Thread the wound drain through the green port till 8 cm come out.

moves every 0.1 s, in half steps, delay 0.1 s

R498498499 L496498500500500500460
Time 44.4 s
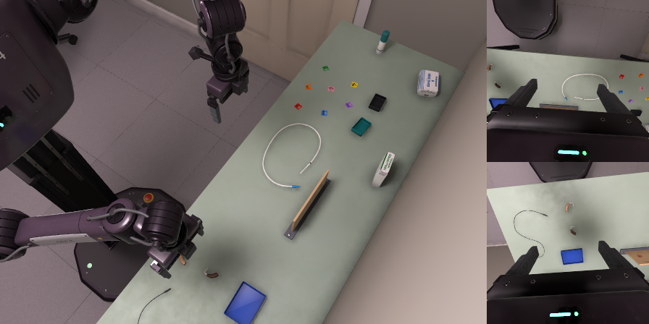C562 R454723308500600500557500582110e366689309 L481709404500600500558500582110e455601461

L501496498495508496460
R496494500499500497500 L506492496487518488460
R496488500 L513484495480536481500
R496484498498500495500 L520476493475558472460
R499478497496500494500 L527472492480570466460
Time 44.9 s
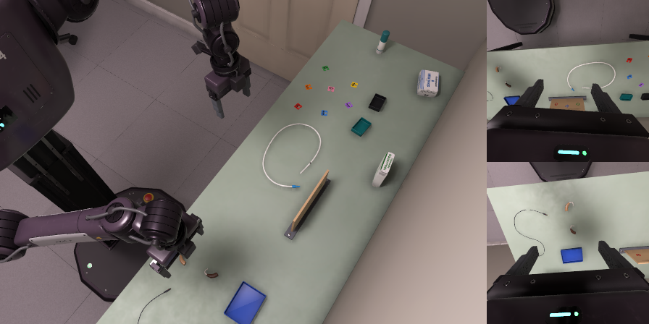C562 R454721308502600499557500582110e365689309 L484707402511598485578501562073e449587460

R499474497494500493500 L532470491487574464460
R501470498493500491500 L535470493493574465468
R501466498494500489500 L539472494500574463500e489474489
R502460496492500488500 L541472495505572461500e496478488
R500456496492500488500 L543472496510572459500
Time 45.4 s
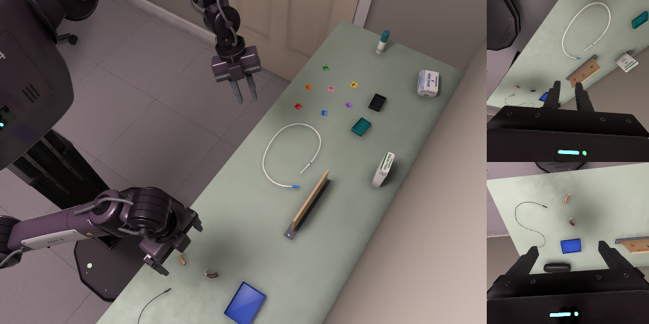C562 R455712307511599492557500582110e364689304 L495699401526591467596471497026e443577458

R499454497490500487500 L543472496517570459500
R501452498491500485500 L545472497521568459500
R502448496491500485500 L547472496523568460500
R502446496489500485500 L548472498526568459500e513488479
R502446496489500485500 L548472498528566459500e514486476
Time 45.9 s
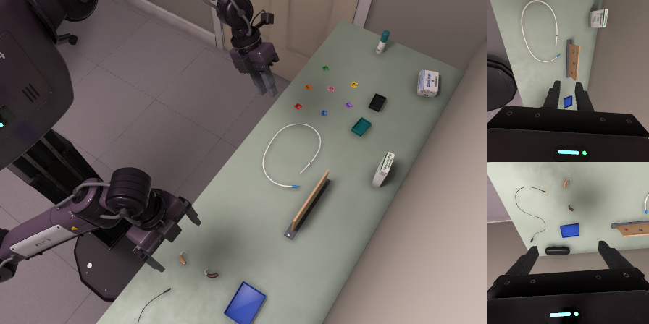C562 R456698307525595483557500582110e364687296 L509692400537585463555448435026e444573454

R502444496489500485500 L548474498531566461500e515490478
R500442496488500482500 L549476496531566461500e519492475
R499440497488500482500 L547476496530566463500e521492474
R501440498489500485500 L546476497530568465500e521494474
R502442496489500485500 L546478497529570466500e524496473
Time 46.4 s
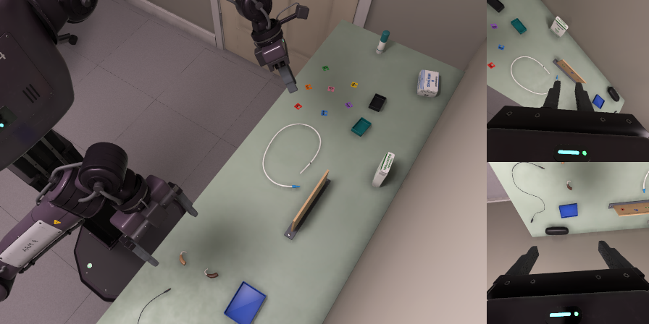C562 R457682306539588472558500582110e368683286 L523685399543582461484465408026e449570447

R502442496490500483500 L542480498528570468500e525498471
R502442496490500483500 L541478495527572470500e523502475
R499446497489500485500 L536482496526574474500e523514490
R499446497489500485500 L535482495523576477500
R499448497491500485500 L529484497519576480500
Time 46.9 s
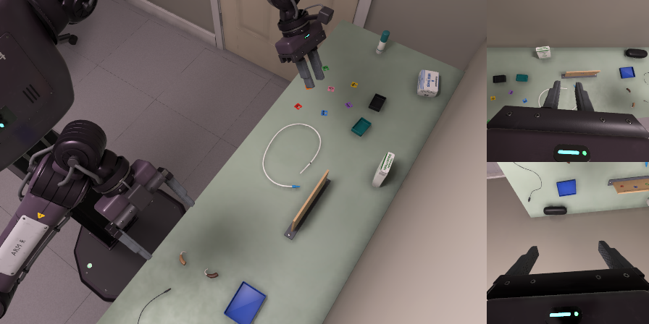C562 R458667305552577463557500582110e373677278 L535681398534582454421498439026e455571441

R499450497490500487500 L527486498517578485500
R499454497492500488500 L523488497515580491500
R501458498492500488500 L517488496512582496500
R499464497493500491500 L512490498508582501500
R497466497493500491500 L507490499507580505500
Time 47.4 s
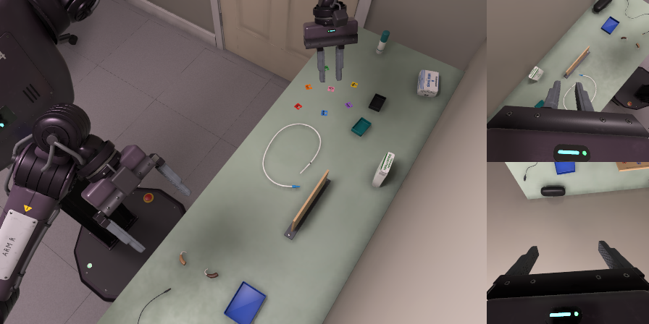C562 R459655304560568457558500582110e378671273 L542678397501586450401508513026e467579431

R498470499495500491500 L501492503505568509500
R498476499496500494500 L497494503503552510500
R496482500498500495500 L497496503501534507500
R494488500 L499494502502520505500
R494494498499500497500 L498494499501510503500
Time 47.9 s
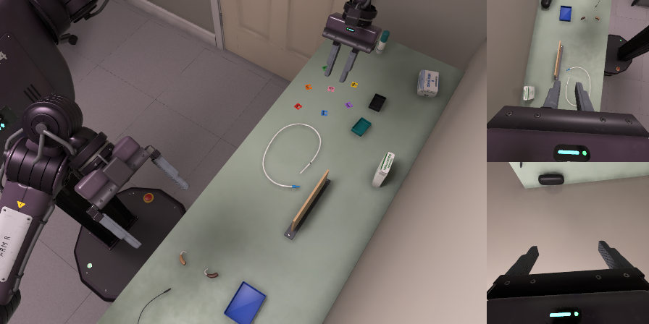C562 R459649304564563455558500582110e380668271 L544677398473587458416500555026e476592426

L496496498500504500500
L494496498
R497498501
hold
hold
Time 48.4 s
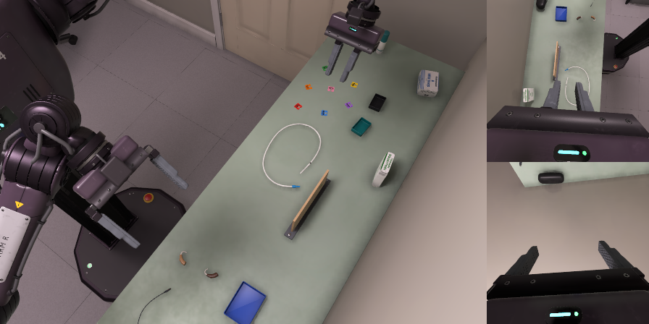C562 R459649304564562455558500582110e380668271 L544677398472587459417500556026e477593425

hold
R494498500 L490496498
R492498499
hold
hold
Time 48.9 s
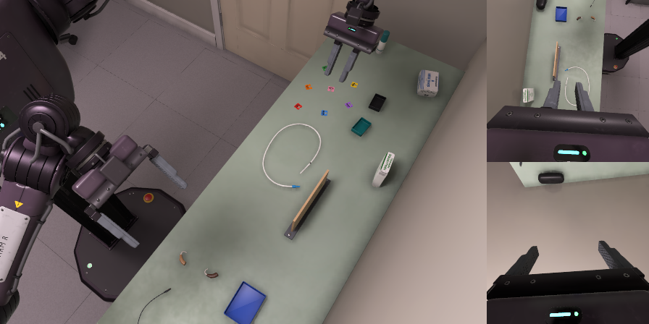C562 R458649304564562455558500582110e379668271 L543677398472587459417500556026e476593425

hold
hold
R496502498 L494500500
R496506498e502508501 L494504500e504520500
R496514500e505516504 L494510500500500500500e504528500
R497520501e505524504 L496520500e503532499
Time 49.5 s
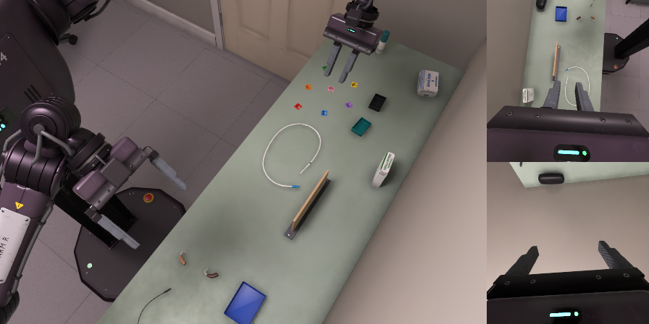C562 R458651304564562455558500582110e379670271 L543679398472587459417500556026e476595425

R498526499e503528503 L496524498e503536499
R496532498e501534503 L494530498e503542499
R496538498e499538502 L496536500e503548497
R496544498e498540499 L494542500e505552498
R496550500e496542498 L494548498e505554498
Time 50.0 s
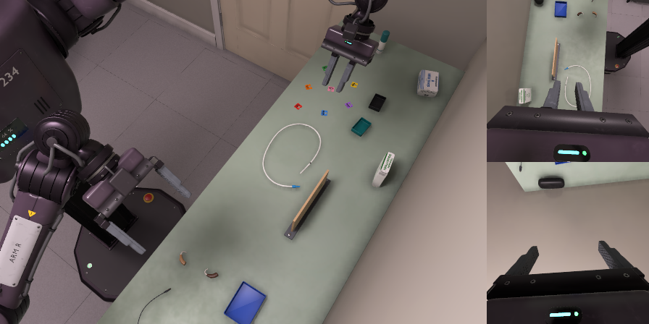C562 R459661304564562455558500582110e379679270 L543689398472587459417500556026e477605425

R496546500e500542500 L496546498e505552498
R496540498e501542503 L496540500e503550499
R496538498e503542503 L494536500e503548499
R496540500e503542503 L494538500e503550497
R496540500e503542503 L496540500e503552497
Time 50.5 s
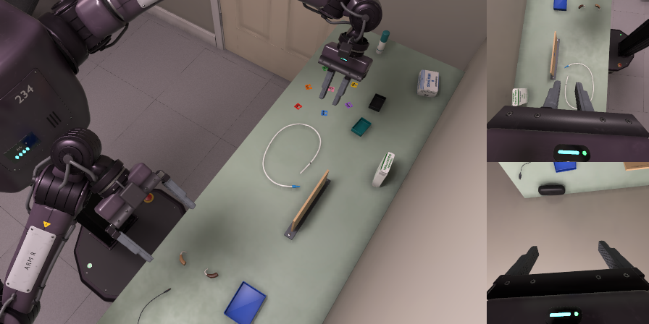C562 R459673304564562455558500582110e378691270 L543701398472587459417500556026e477617425

R497540501e501542503 L496540498e503550499
R498538499e503540503 L496536498e503548499
R496540498e501542503 L496536500e503550499
R496540498e501542503 L494538500e503550499
R496538500e503542503 L494538500e503548499
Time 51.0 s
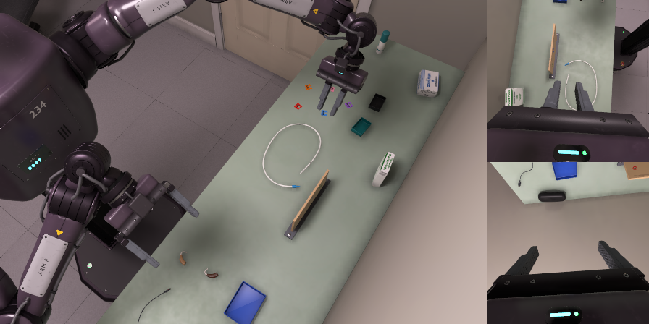C562 R459685304564562455558500582110e378703270 L543713398472587459417500556026e477629425

R496540500e501542503 L496540498e503550497
R498540499e502540501 L496538498e503550497
R498538499e504540502 L496536500e503548499
R496540498e501542503 L496538500e503548499
R496540500e501542503 L494538500e503550499
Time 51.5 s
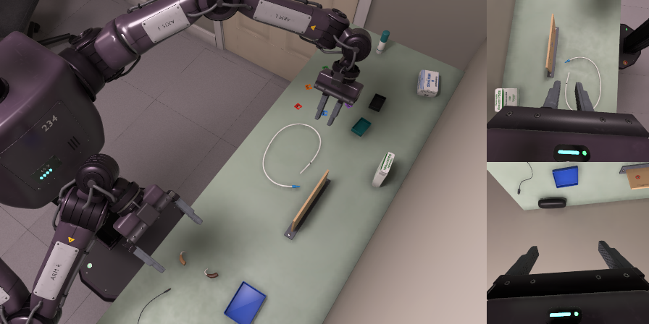C562 R459697304564562455558500582110e378714270 L543725398472587459417500556026e477640425

R496538500e503542503 L494536500e503548499
R497540501e503542503 L496538498e503550499
R498542499e499542502 L496542498e503550497
R498540499e500540500 L496540498e503548499
R496536498e504540502 L496536500e503546499
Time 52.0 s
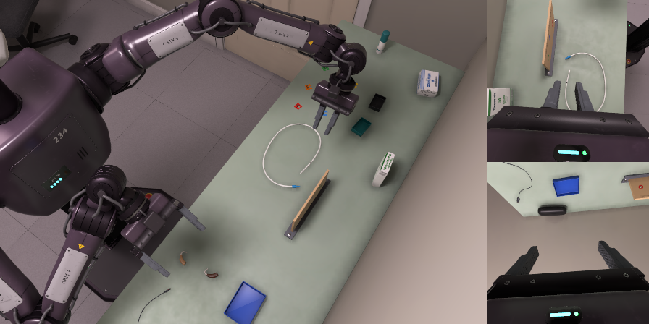C562 R459708304564562455558500582110e378726270 L543736398472587459417500556026e477652425

R496538498e503542503 L496536500e503548499
R496540500e501542503 L496538500e503550499
R497540501e501542503 L496538498e503550499
R498540499e501542503 L496538498e503548499
R498540499e501542503 L496538500e503548499
